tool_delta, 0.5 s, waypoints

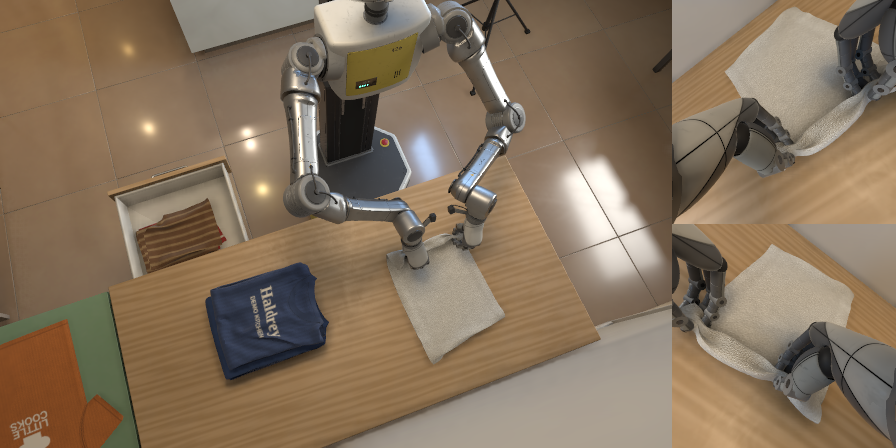R 275 1624 465, -3 93 35, 39 34 -86, 6, tips 17 40 133, 25 61 135, 7 63 135, -11 58 132. L 421 1626 523, -19 93 30, -23 -34 91, 6, tips 17 -39 134, 25 -61 135, 7 -62 136, -11 -55 132. Base. Camera 2459, 0 94 33, 100 0 0

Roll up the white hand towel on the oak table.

R495485505500500500494t500509497i500496499m500497499r500499500 L507514506500500500494t501490497i499506498m500504498r500499500 B513505500
